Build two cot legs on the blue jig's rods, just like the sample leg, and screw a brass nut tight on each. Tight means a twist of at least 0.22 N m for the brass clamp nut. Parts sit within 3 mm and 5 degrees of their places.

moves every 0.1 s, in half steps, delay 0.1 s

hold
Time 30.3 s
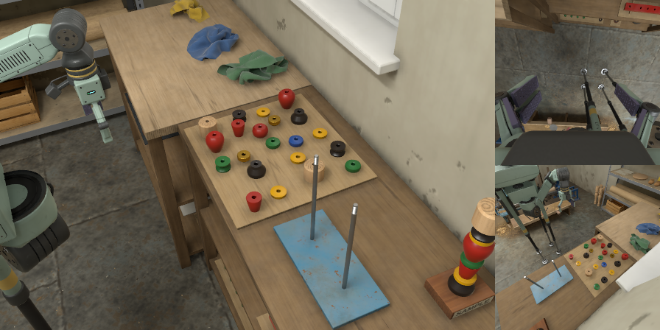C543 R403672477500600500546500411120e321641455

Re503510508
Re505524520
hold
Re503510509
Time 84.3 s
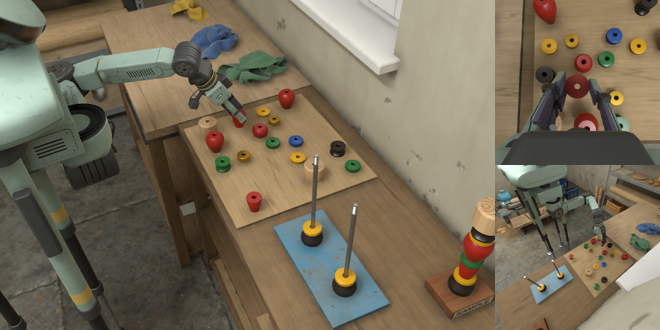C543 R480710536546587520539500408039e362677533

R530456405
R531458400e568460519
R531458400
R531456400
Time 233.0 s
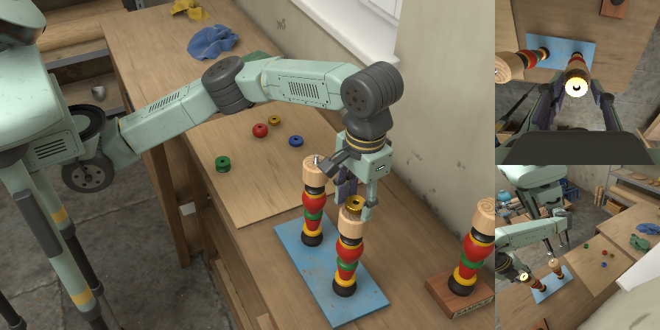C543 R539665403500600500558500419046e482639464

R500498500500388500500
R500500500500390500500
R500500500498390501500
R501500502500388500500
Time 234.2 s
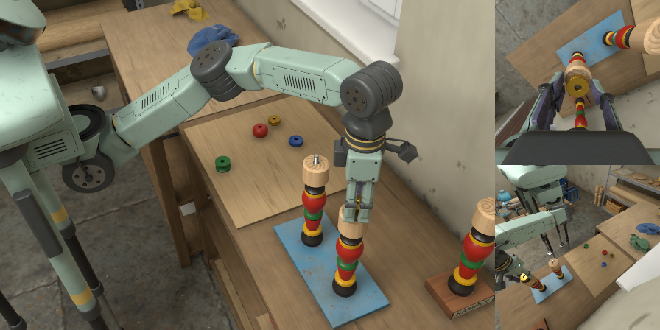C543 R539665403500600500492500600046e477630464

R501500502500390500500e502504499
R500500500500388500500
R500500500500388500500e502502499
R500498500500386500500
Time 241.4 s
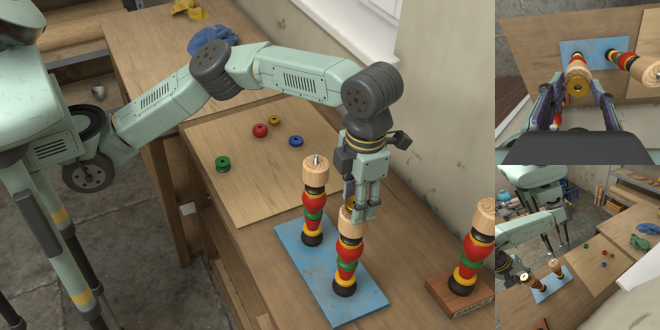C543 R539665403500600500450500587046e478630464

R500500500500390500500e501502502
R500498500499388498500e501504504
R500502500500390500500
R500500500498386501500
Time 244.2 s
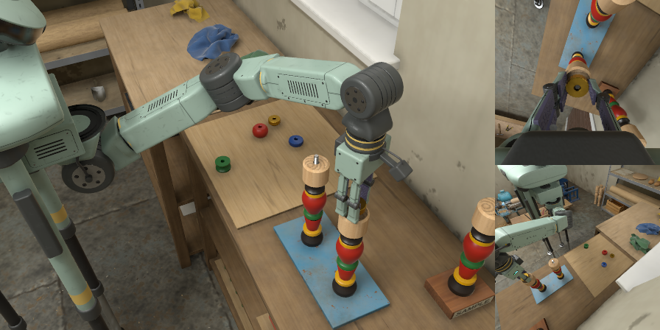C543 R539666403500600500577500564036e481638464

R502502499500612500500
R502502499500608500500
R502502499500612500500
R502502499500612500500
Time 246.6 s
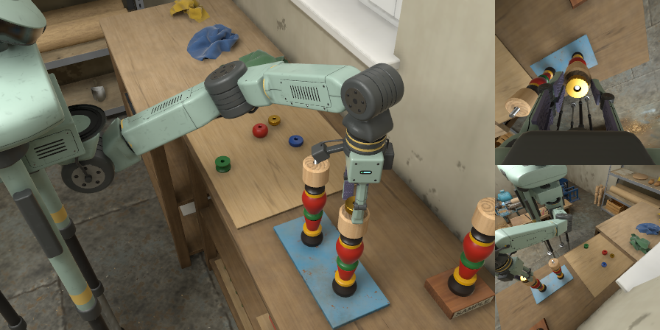C543 R540666403500600500503500400047e483641463

R501500502500390500500
R500500500500390500500
R500500500500390500500
R500500500500388500500
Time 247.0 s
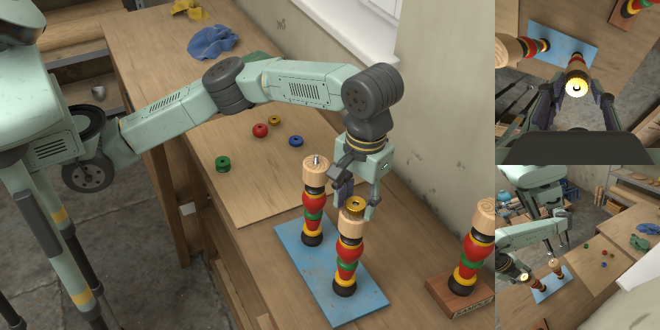C543 R540666403500600500575500434047e482639464

R500500500500388500500
R500500500500390500500
R500500500500388500500
R498500501500388500500
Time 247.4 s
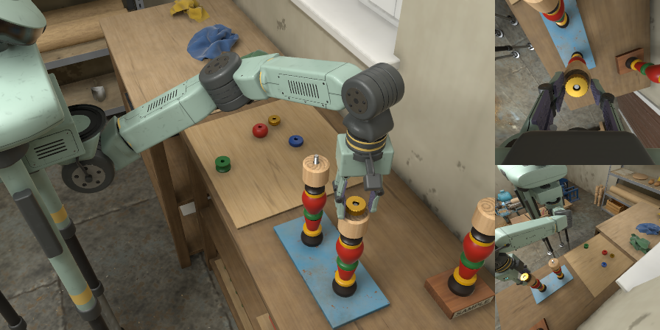C543 R540666403500600500599500511047e481637464

R500500500499390498500
R500500500499390498500
R500498500498390501500
R500500500498390501500
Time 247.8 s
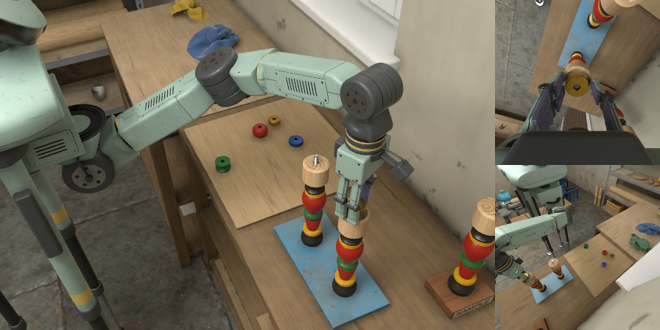C543 R539666403500600500559500581047e480634464

R500500500500390500500
R498500501500386500500
R500498500500388500500
R501500502500388500500e498498501
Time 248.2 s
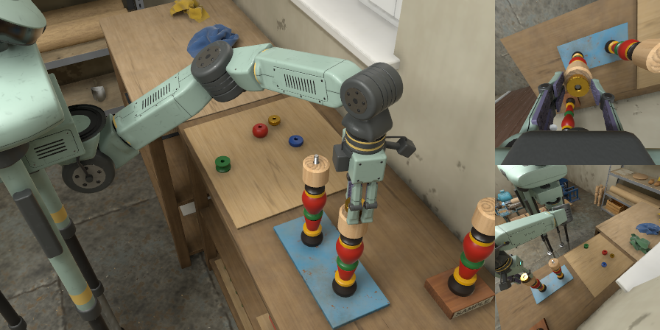C543 R539666403500600500480500598047e478631464

R500500500500390500500
R500502500500388500500e498498501
R500498500500386500500e502504499
R500500500498388501500
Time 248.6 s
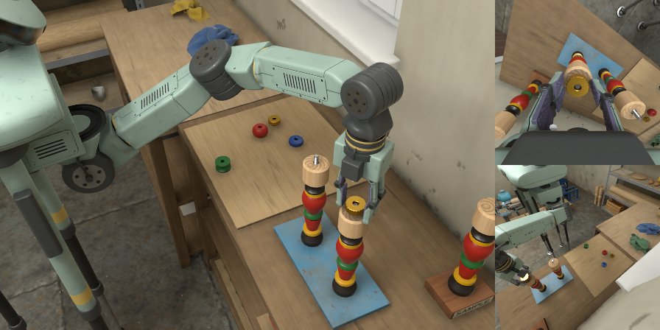C543 R539666403500600500414500551047e478630464

R500502500498390501500
R500500500500392500500
R499498498500406500500
R500498500500428500481
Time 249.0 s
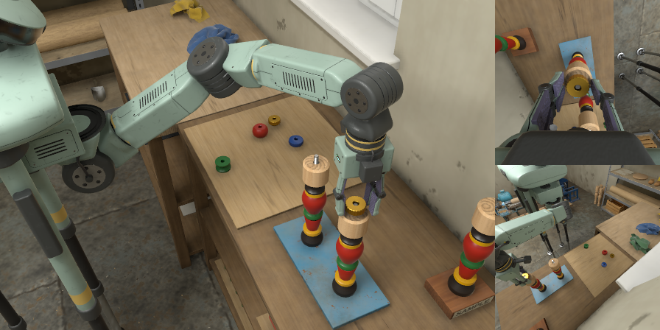C543 R539665403500600500406500466047e476627464

R500502500500460500500
hold
hold
R502500499500506500500
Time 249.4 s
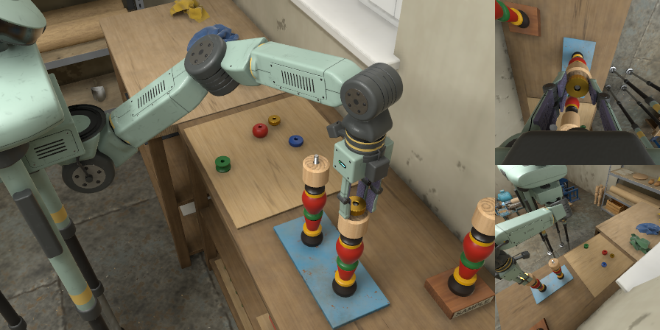C543 R539666403500600500413500450037e476627463

R502500499500528500500
R500500500500556500500
R501502502500584500500
R501502502500604500500
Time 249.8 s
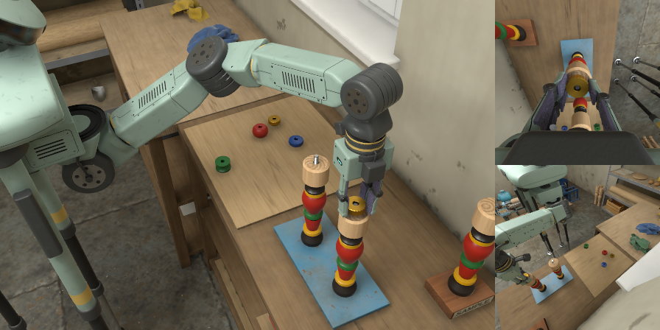C543 R539666403500600500403500477036e476628464

R501502502500610500500
R501502502500610500500
R503502501500610500500
R503502501500612500500
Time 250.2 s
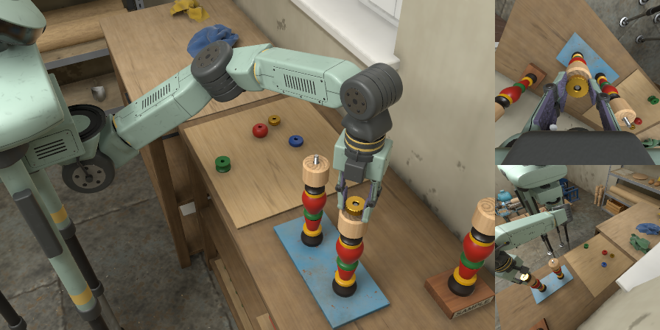C543 R539666403500600500422500563036e479632465

R503502501500612500500
R503502501500610500500
R503502501500612500500
R503502501500612500500
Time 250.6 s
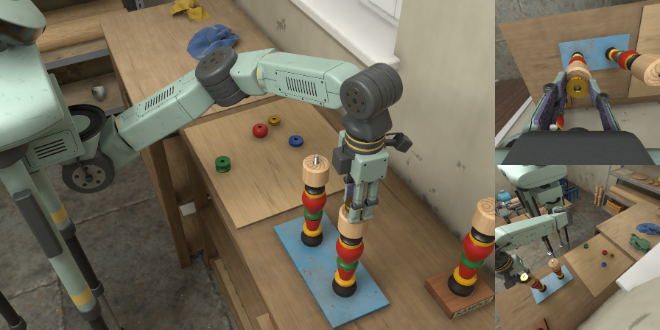C543 R539666403500600500494500600036e480635465

R503502501500612500500
R503502501500614500500
R503502501500612500500
R503502501500612500500
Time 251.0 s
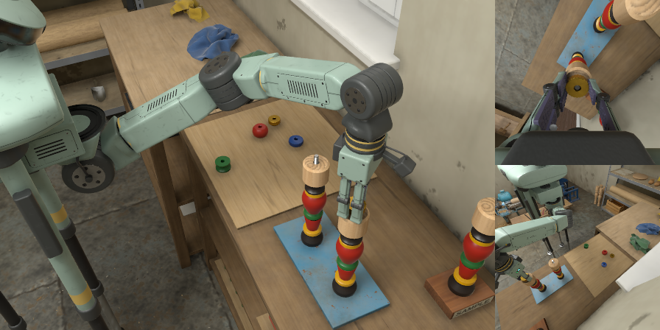C543 R539666403500600500562500578036e481637465

R502502499500612500500
R502502499500610500500
R502502499499612498500
R502502499499614498500
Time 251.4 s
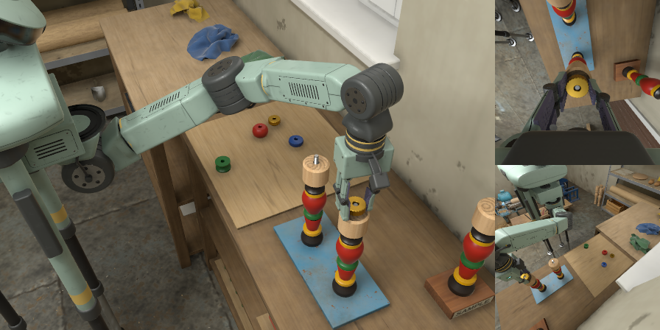C543 R539666403500600500600500507036e482639464

R502502499500610500500
R502502499500612500500
R502502499499610498500
R502502499499612498500e499494503
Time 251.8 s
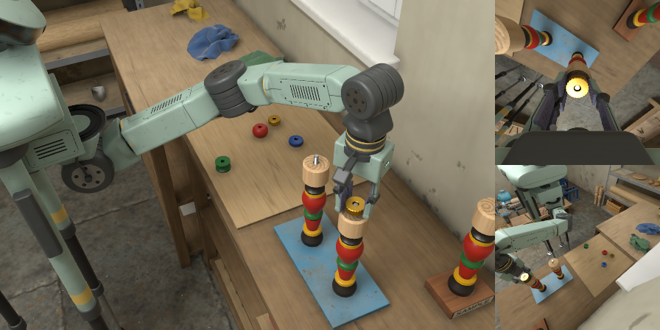C543 R539666403500600500573500431036e483641464

R502502499499612498500
R502502499499614498500
R502502499500612500500
R502502499500608500500
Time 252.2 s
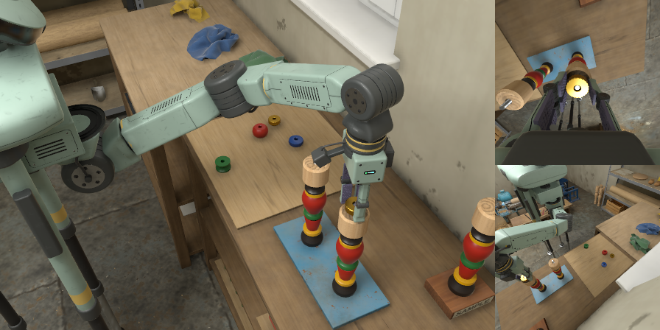C543 R539666403500600500488500401036e483642464

R502502499500594500500
R500502500500570500500
R500502500500542500500
hold
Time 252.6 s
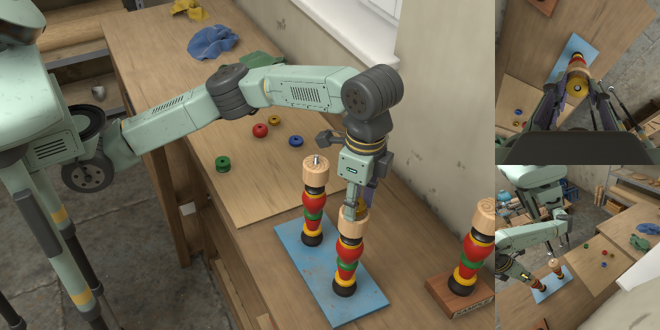C543 R539666403500600500440500420036e484643463

hold
hold
R502500499500500500510
R502498499500494500500
R500498500500460500500
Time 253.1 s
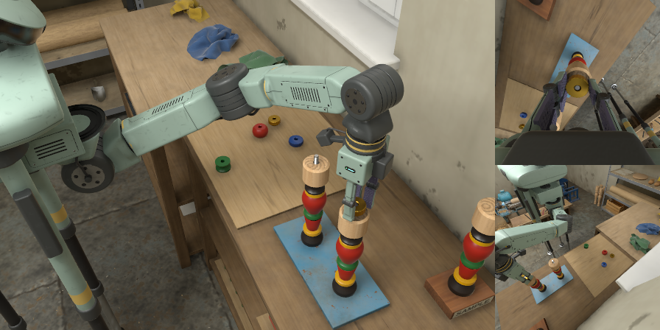C543 R539666403500600500438500422037e484643463

R500500500500426500500
R500500500499404498500
R500500500499392498500
R500500500500390500500
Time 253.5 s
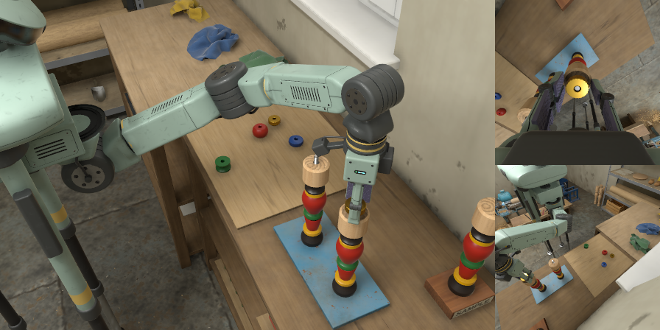C543 R540666403500600500481500402046e483642464

R500500500498390501500
R500498500498390501500
R501500502500386500500
R500500500500390500500
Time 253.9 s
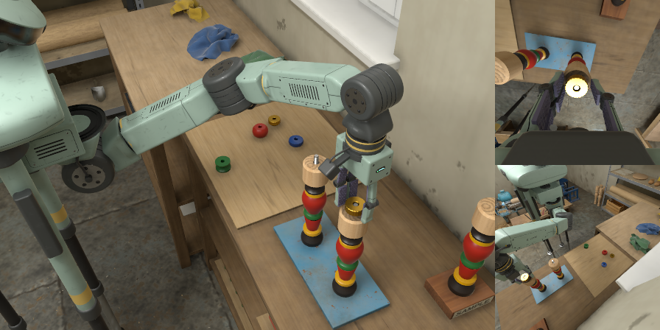C543 R540666403500600500568500426046e482639464

R500500500500390500500
R501500502500388500500
R500500500500390500500
R500500500500390500500
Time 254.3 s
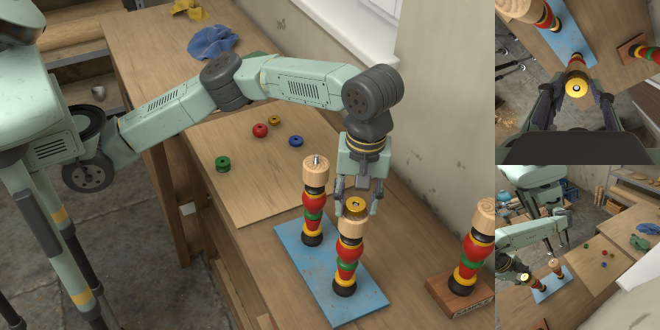C543 R540666403500600500600500500046e481636464

R500498500497388499500
R500500500497388499500
R498500501500390500500
R500500500500396500500
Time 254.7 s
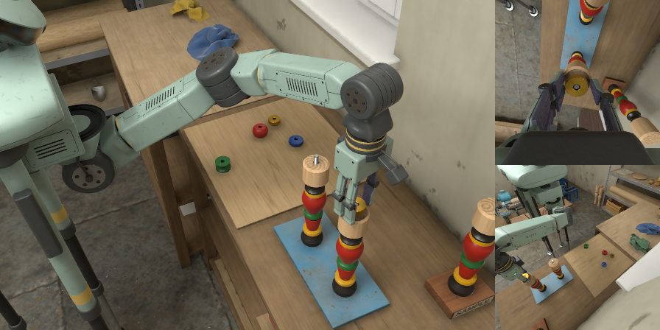C543 R540666403501600500575500566046e480634465

R500500500500410500476
R501500502500446500500
R500500500
R500502500
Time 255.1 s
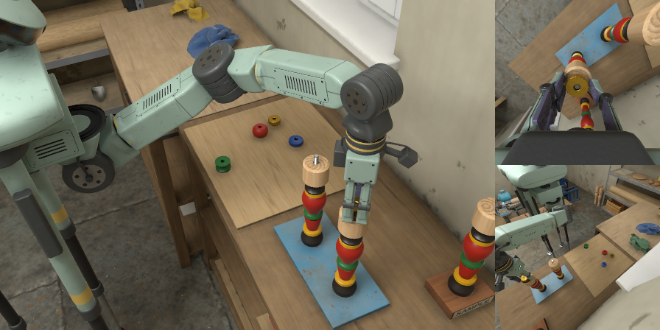C543 R540666403501600500521500598038e479632465

R500502500500508500500
R500502500500540500500
R500502500500576500500
R501502502500600500500
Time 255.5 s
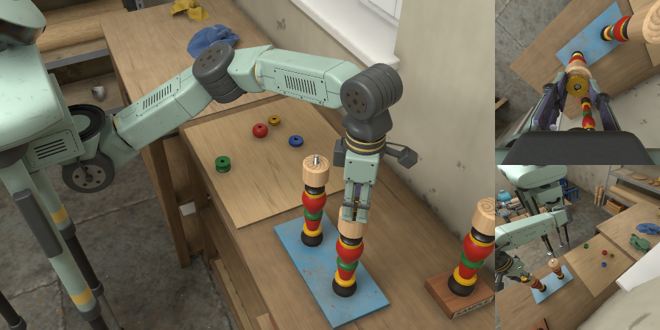C543 R540666403501600500532500595037e479632465

R501502502500608500500
R501502502500612500500
R501502502502610499500
R503502501502610499500
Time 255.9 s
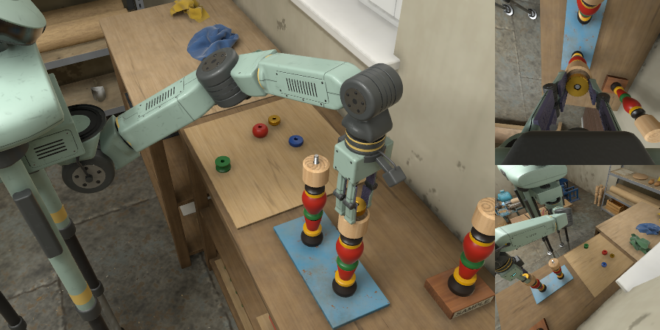C543 R539666403500600499593500536036e481636465

R503502501502612499500
R503502501500606500500
R503502503500600500500
R503502503502584499500
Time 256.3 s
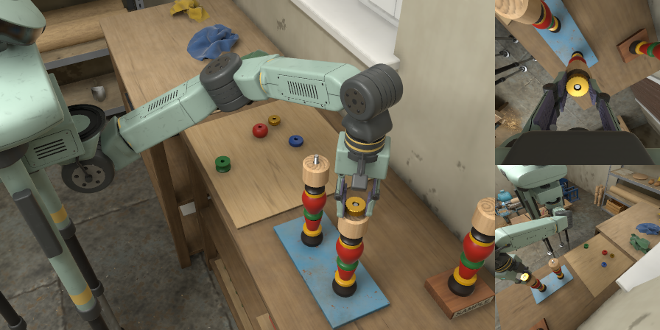C543 R539666403500600500594500467036e482638465

R504502501502572499500
R504502501502568499500
R504502501500570500500
R504502501500572500500
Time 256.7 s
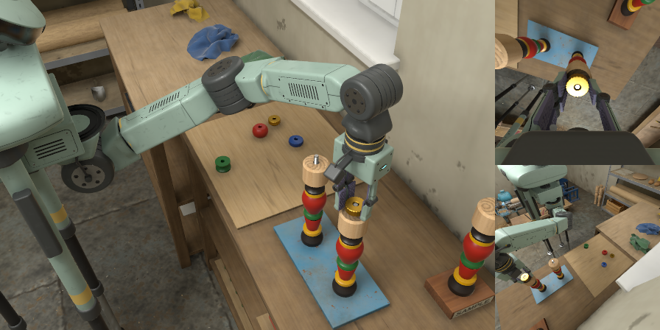C543 R539666403500600500557500418037e483640464

R503502501499572498500
R502502499499568498500
R504502499499564498500
R502502499499540498500
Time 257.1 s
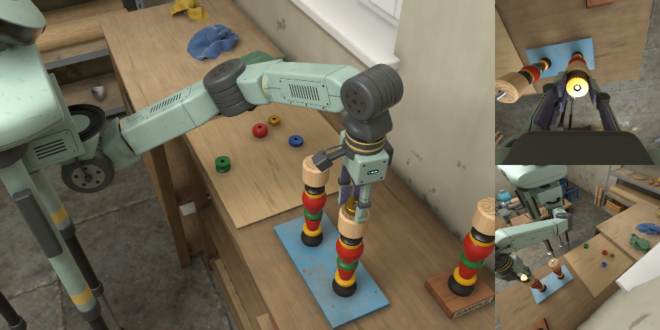C543 R539666403500600500516500401037e483641464

R502502499499516498500
hold
hold
R502502499500502500510
